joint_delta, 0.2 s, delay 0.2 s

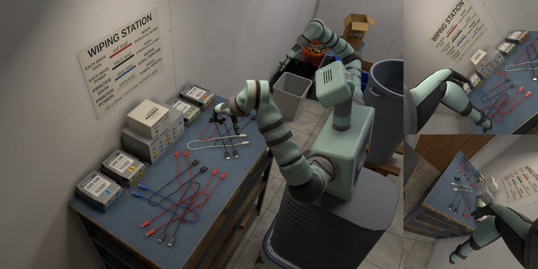R joints 49 94 8 112 -93 105 123, 420 -308 233, 16 -8 -98, 42 91 0, 81, tips 13 -10 103, 18 89 104, 3 90 105. L joints 36 133 19 81 164 -117 53, 380 397 420, 0 0 -100, -100 0 0, 61, tips 13 11 103, 13 -89 104, 5 -37 63. Torso joints 160. Base. Camera 35 1046 1132, 38 -58 -71, -84 -55 0

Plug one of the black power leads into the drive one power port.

R502500497499500499500500t500500500 L520446483585427551522484t500488501i500512501m500500500 B500500500
